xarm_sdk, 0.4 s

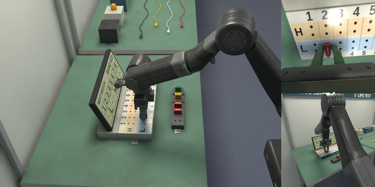R 631 -195 56, 0 0 -100, -5 -100 0, 24. Base. Camera 544 747 947, 7 -77 -64, -100 -4 -7
arm.set_servo_cartesian([631.2, -195.2, 55.7, 180.0, 0.2, -2.8])
arm.set_gripper_position(183)
base.move(0.0, 0.0, 0.0)

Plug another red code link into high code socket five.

arm.set_servo_cartesian([607.8, -201.4, 87.3, 179.9, 0.1, -2.7])
